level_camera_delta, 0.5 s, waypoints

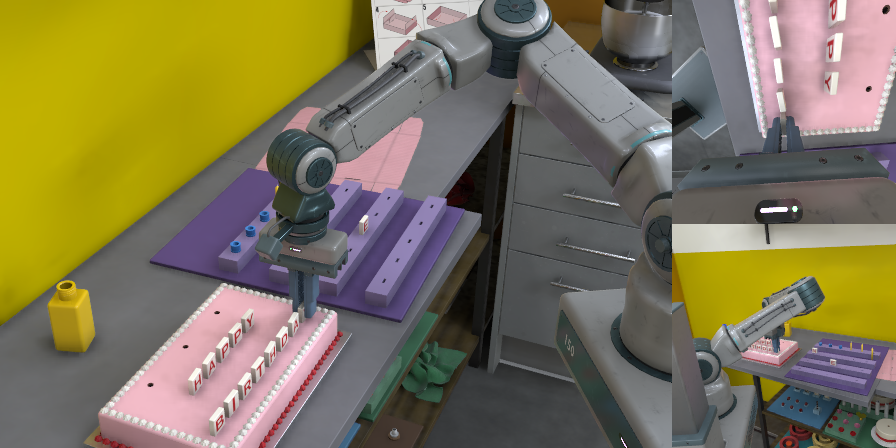R -43 737 1037, 0 100 0, -92 0 38, 7. Base. Camera 804, 0 50 86, 100 0 0

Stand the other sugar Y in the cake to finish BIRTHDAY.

R499504499500500500535 B500500500
